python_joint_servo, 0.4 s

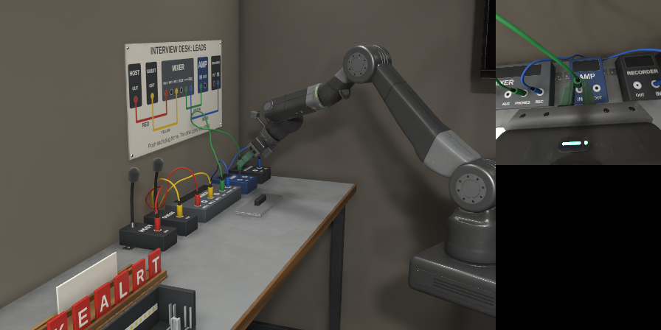R joints -3 57 50 29 33 -41, 859 51 901, 64 30 -71, 43 -90 0, 14. Torso joints 394. Base. Camera -569 1371 1342, 71 -67 -22, -68 -73 0
arm.servo_j([-0.060, 1.001, 0.879, 0.510, 0.576, -0.721])
arm.gripper.move(0.014)
torso.move(0.394)
base.move(0.000, 0.000, 0.000)

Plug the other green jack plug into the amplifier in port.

arm.servo_j([-0.060, 1.012, 0.884, 0.523, 0.561, -0.737])
arm.gripper.move(0.000)
